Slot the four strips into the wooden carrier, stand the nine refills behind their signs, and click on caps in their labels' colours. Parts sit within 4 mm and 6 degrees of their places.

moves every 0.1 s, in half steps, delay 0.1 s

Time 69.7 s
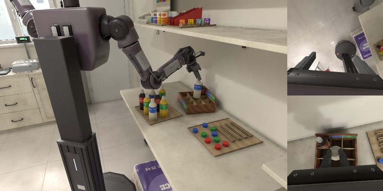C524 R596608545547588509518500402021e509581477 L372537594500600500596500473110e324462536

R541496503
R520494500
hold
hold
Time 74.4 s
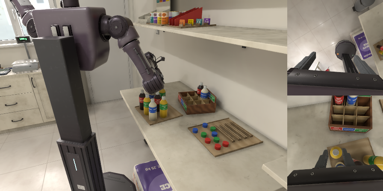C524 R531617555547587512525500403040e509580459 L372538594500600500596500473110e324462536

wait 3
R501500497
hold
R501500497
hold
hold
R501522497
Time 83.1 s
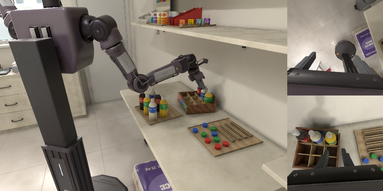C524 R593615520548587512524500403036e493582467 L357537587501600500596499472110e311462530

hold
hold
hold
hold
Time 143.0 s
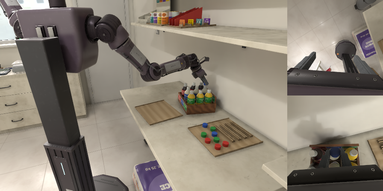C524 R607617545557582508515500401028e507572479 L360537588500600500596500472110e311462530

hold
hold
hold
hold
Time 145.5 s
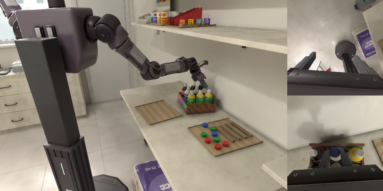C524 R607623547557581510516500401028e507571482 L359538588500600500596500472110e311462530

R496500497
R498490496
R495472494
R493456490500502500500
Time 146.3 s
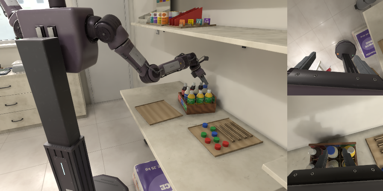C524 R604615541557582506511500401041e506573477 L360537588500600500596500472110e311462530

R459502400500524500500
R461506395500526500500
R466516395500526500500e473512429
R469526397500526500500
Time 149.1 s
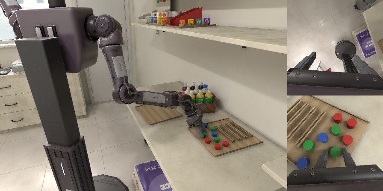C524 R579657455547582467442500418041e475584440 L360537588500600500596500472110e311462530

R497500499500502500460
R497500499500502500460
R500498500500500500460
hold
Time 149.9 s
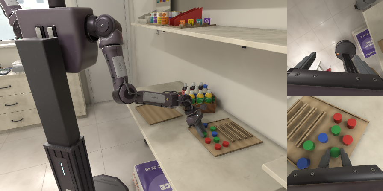C524 R579657455547582467442501419029e475584440 L359537588500600500596500472110e311462530

hold
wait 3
R504478503500498500500
R510458511500494500500
R523446529500488500500
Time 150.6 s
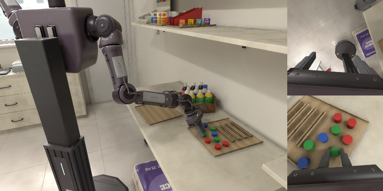C524 R579656455547582467442500418029e475584439 L359537588500600500596500472110e311462530

R533446551500482500500
R542446571500474500500
R546448582500470500500
R542448589500468500500
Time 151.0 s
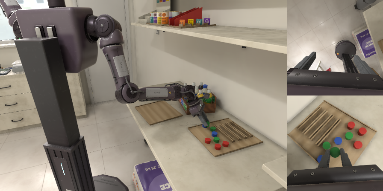C524 R586644466551582474454500411029e479583441 L359537588500600500596500472110e311462530

R537448591500468500500e537496527
R533446593502468499500e538496529
R528446593502470499500
R526448592502470499500
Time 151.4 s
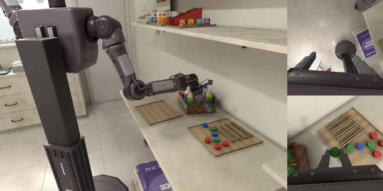C524 R595633487556582487477500403029e487582446 L360537588500600500596500472110e311462530

R527448594500468500500
R525450594500468500500
R525452594502468499500
R526462592502468499500
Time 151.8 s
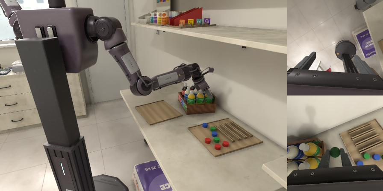C524 R602621510557582502504500400029e497580460 L360537588500600500596500472110e311462530

R525472586500472500500
R518484567500478500500
R512494543502484499500
R504498518502492499500
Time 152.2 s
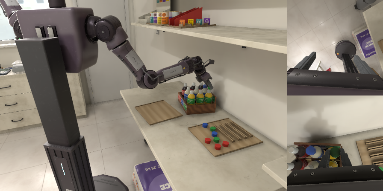C524 R607616526556582512522500402029e502577468 L360537588500600500596500472110e311462530

R499498503
R496498497
hold
hold
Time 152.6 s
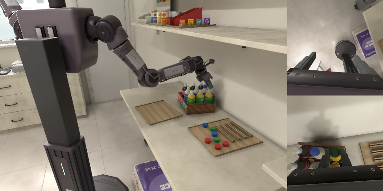C524 R608617529555582515525500403029e503576469 L360537588500600500596500472110e311462530

R496506500
R493514499
R495518498
R496520497
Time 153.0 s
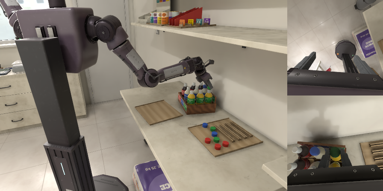C524 R608619529555582515525500403029e503577469 L360537588500600500596500472110e311462530

R496520497
R496524497
R497526499
R496532497
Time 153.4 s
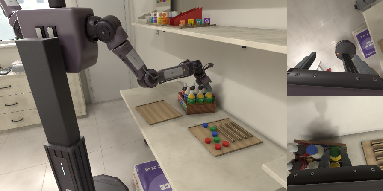C524 R608623529556582515525501403029e503577469 L359537588500600500596500472110e311462530

R496534497
hold
hold
hold
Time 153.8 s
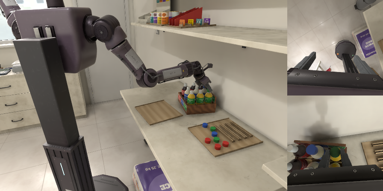C524 R608623529558580515525501403029e503576469 L358538588500600500596500472110e311462530

R496518497496498506510
R496506497496498506513
R498502496
hold
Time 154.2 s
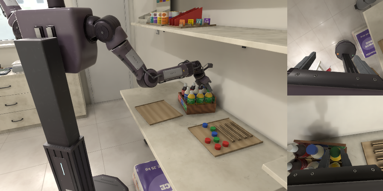C524 R608623529557581515525500403029e503577469 L359538588500600500596500472110e311462530

R496502497501500502500
R496490497
R493476494
R491462491500498500500
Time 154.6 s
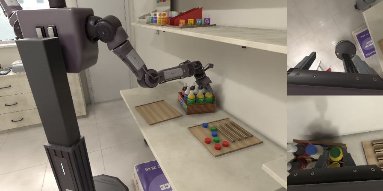C524 R608624529556582515525500403042e503577469 L360537588500600500596500472110e311462530

R485462483500496500500
R476472469500494500500
R466490447500488500500
R459508427500484500500e452526459
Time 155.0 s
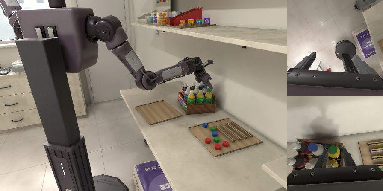C524 R605617525555582516528500404042e499579466 L360537588500600500596500472110e311462530

R462526414500484500500e450522460
R471536412500482500500
R481542414500482500500
R488544413500482500500
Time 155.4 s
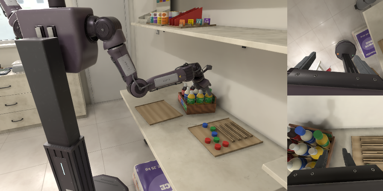C524 R597621508553582523540500408042e488584458 L359537588500600500596500472110e311462530

R492546413500482500500
R496546411500484500500
R497544410500484500500
R500544411500482500500
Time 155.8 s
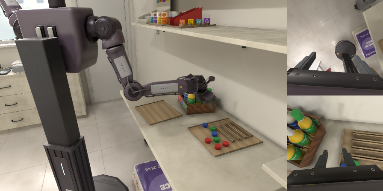C524 R595632489549582530552500415042e484585451 L360537588500600500596500472110e311462530

R498546412500482500500
R498544412500484500500
R496542416500484500500
R493536424500486500500
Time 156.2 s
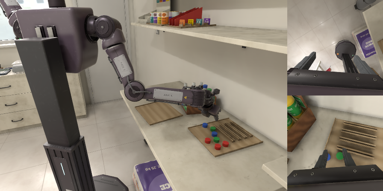C524 R595643467544582537564500424042e489580440 L360537588500600500596500472110e311462530

R491526444498490501500
R492516464497494499500
R494508483499496498500
hold
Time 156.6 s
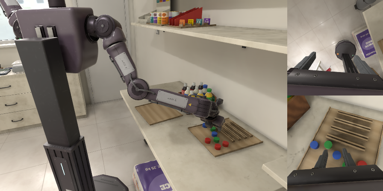C524 R594649457541582540570500428042e492577436 L360537588500600500596500472110e311462530

R499498498
hold
R498502496
R496520497
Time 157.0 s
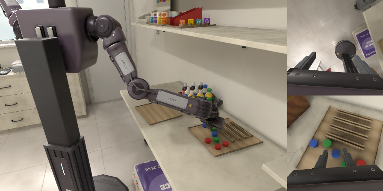C524 R594649456541582540570500429042e492576436 L360537588500600500596500472110e311462530

R496540497
R496538497
R499524498
hold
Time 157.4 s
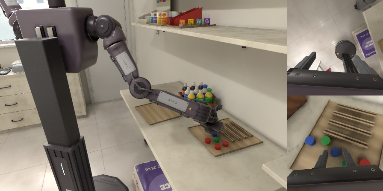C524 R594656455541582540570500429042e494576437 L360537588500600500596500472110e311462530

R497500499
hold
R496498497501500502460
R497498499501500502460
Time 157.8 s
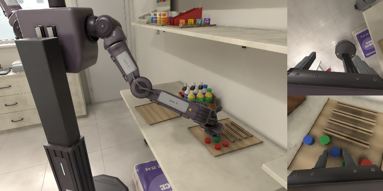C524 R594658455541582540570500429042e495576437 L360537588500600500596500472110e311462530

R500498500500500500460
hold
R497498499500500500460
hold
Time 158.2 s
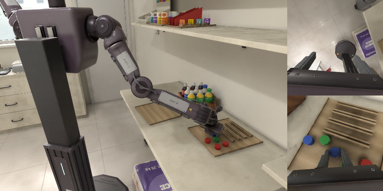C524 R594658455541582540570500429029e495575437 L360537588500600500596500472110e311462530

hold
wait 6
R499496498
hold
R500498500
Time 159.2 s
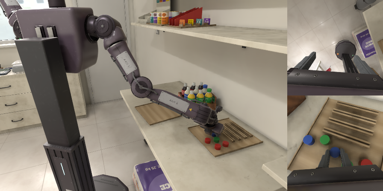C524 R594658455540582540570501429029e495575437 L360537588500600500596500472110e311462530

hold
hold
R496476506
R497456517499502498500
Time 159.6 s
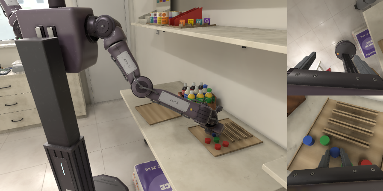C524 R594658456540582540570500429029e496575437 L360537588500600500596500472110e311462530

R497446541500504500500
R495444564500506500500e473524526
R495444582500506500500e473526537
R495446591502506499500
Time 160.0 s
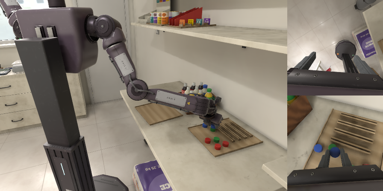C524 R594647464542582539568500427029e489579440 L360537588500600500596500472110e311462530

R498446594502508499500
R498446594500508500500
R497444592500508500500
R495446591502508499500
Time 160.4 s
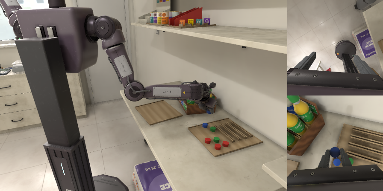C524 R594635485544582536564500423029e486583448 L360537588500600500596500472110e311462530

R495446593502506499500
R496446595500506500500
R496448595500508500500
R496454595502508499500
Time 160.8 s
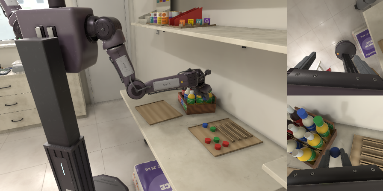C524 R593624506546582534559500419029e487584457 L359537588500600500596500472110e311462530

R496470599502508499500
R495484602500508500500
R493492598500508500500
R495496591500508500500
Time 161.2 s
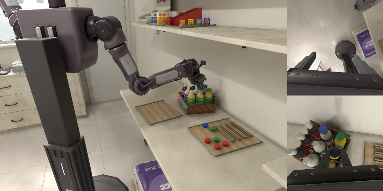C524 R593617529548582531554500416029e492583465 L359537588500600500596500472110e311462530

R497498568500506500500
R496496544502504499500
R496496520502502499500
hold
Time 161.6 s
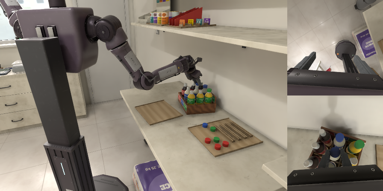C524 R592617545550582528549500413029e497580470 L360537588500600500596500472110e311462530

hold
hold
R496508500
R493516499
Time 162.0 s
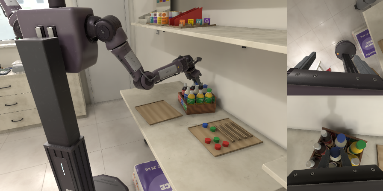C524 R592617546550582528549500413029e498580471 L359537588500600500596500472110e311462530

R495520498
R496520497
R496520497
R496524497
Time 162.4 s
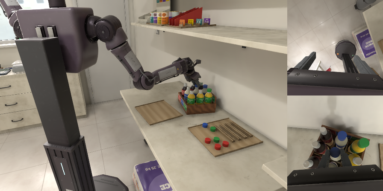C524 R592621546550582528549500413029e497580470 L360537588500600500596500472110e311462530

R499528498
R496534497
R496536497
hold
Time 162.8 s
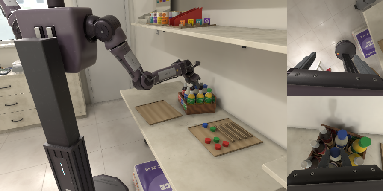C524 R592623546552580529549501413029e497580469 L358537587500600500596500472110e311462530

hold
hold
R496520497496498506510
R496506497496498506513
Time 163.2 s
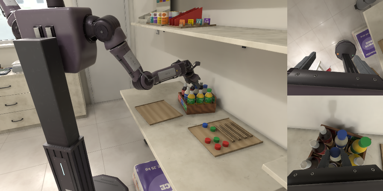C524 R592623546552580529549500413029e498580469 L359538588500600500596500472110e311462530

R499504498
hold
hold
R493488494
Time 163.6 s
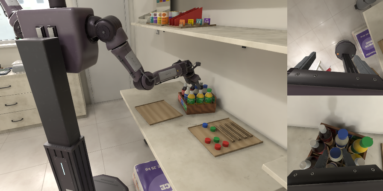C524 R592625546550582528550500413042e497580470 L360537589500600500596500472110e311462530

R494474492
R495460489
R492462479
R488470461
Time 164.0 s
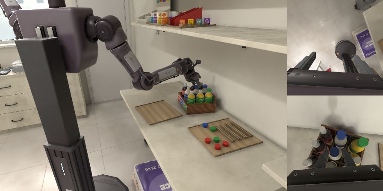C524 R591620545550582529550500413042e497580469 L359537588500600500596500472110e311462530

R483484435
R479496413
R479502399
R480508397
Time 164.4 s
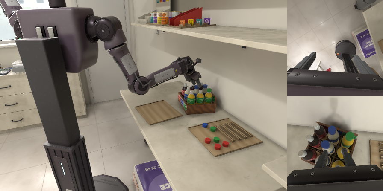C524 R588616532550582529550500413042e489584464 L360537588500600500596500472110e311462530

R484518401
R490528403
R492536404e469504464
R492540404
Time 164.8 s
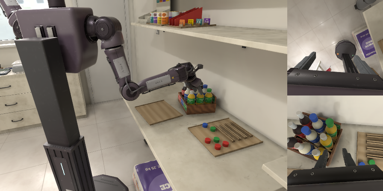C524 R584620509550582529550500413042e478587458 L359537588500600500596500472110e311462530

R494540403500502500500
R494540403
R495540405
R496540407
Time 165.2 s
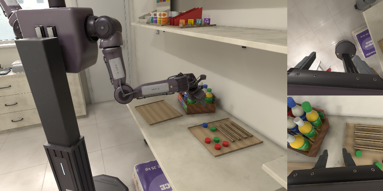C524 R583630486550582529549500413042e471587448 L359537588500600500596500472110e311462530

R495540405
R497540404
R495540405
R495540405
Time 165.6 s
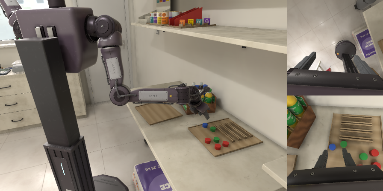C524 R582638468550582529549500413042e470586442 L359537588500600500596500472110e311462530

R493538410
R493534419
R495524438
R496514460
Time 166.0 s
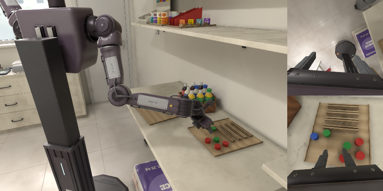C524 R581647448550582529549501413042e471583435 L359537588500600500596500472110e311462530

R496508482
hold
hold
hold
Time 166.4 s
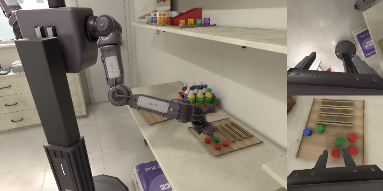C524 R580649443550582529549500413042e471582433 L360537588500600500596500472110e311462530

R496522497
R496542495
R498538496
R499524498
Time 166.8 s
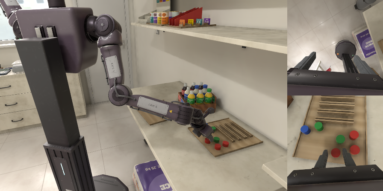C524 R580654443550582528549500413042e472582433 L359537588500600500596500472110e311462530

R499512498
hold
R497498499
R497498499498500501460
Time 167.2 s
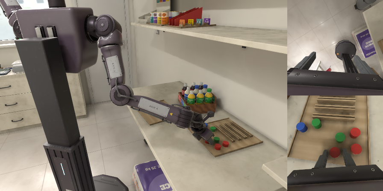C524 R580658442550582528549500413042e473582434 L360537588500600500596500472110e311462530

R497498499498500501460
R497498499500500500460
hold
R499498498500500500465
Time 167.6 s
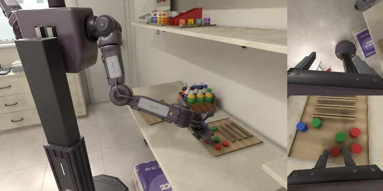C524 R580658442550582528549500413035e473582434 L360537588500600500596500472110e311462530

hold
hold
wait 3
R501478506
R501458517
